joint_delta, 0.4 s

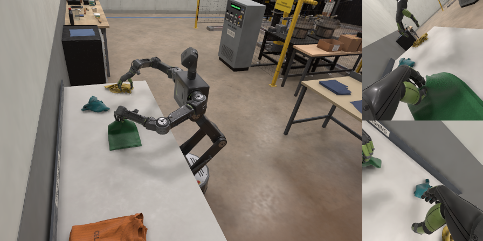R joints 81 73 -64 122 70 -81 48, 455 -304 1024, 0 0 -100, 100 0 0, 70, tips 15 4 124, 21 89 125, 4 89 126, -13 90 122, -28 91 108. L joints 76 23 -75 69 112 -64 -55, 538 -4 920, 0 -17 -99, 4 98 -17, 4, tips 15 -42 121, 20 -61 125, 4 -61 125, -12 -56 122, -28 -58 109. Torso joints 386. Base. Camera 720 1493 2001, -32 -75 -58, -94 34 8

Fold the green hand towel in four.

R500501500500500501499499t500499500i500499500m500499500r500500500l500499500 L444565580506577480408496t502488495i500512495m500506498r500500500l500500500 B500500500
